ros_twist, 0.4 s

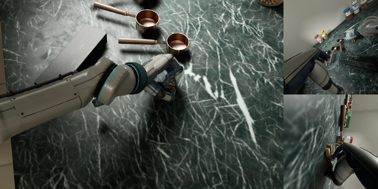R 832 -23 3, 66 -39 -64, 51 86 0, 0, tips 18 35 103, 19 60 104, 7 31 72, -8 28 65, -17 31 57. L 564 201 194, 0 0 -100, -100 0 0, 93, tips 15 10 122, 21 -103 119, 4 -105 123, -13 -106 119, -28 -102 98. Camera 550 -493 779, 21 51 -83, 94 -34 3

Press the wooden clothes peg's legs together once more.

right_twist: {linear: {x: 0.000, y: 0.000, z: 0.000}, angular: {x: 0.00, y: 0.00, z: 0.00}}
right_gripper: {position: 0.000}
right_thumb: {thumb_x: -0.002, thumb_y: -0.030, thumb_z: 0.013}
right_index: {index_x: -0.008, index_y: 0.036, index_z: 0.016}
right_middle: {middle_x: 0.000, middle_y: 0.000, middle_z: 0.003}
right_ring: {ring_x: 0.000, ring_y: 0.000, ring_z: 0.005}
right_little: {little_x: -0.001, little_y: -0.003, little_z: 0.001}
left_twist: {linear: {x: 0.000, y: 0.000, z: 0.000}, angular: {x: 0.00, y: 0.00, z: 0.00}}
left_gripper: {position: 0.093}
left_thumb: {thumb_x: 0.000, thumb_y: 0.000, thumb_z: 0.000}
left_index: {index_x: 0.000, index_y: 0.000, index_z: 0.000}
left_middle: {middle_x: 0.000, middle_y: 0.000, middle_z: 0.000}
left_ring: {ring_x: 0.000, ring_y: 0.000, ring_z: 0.000}
left_little: {little_x: 0.000, little_y: 0.000, little_z: 0.000}
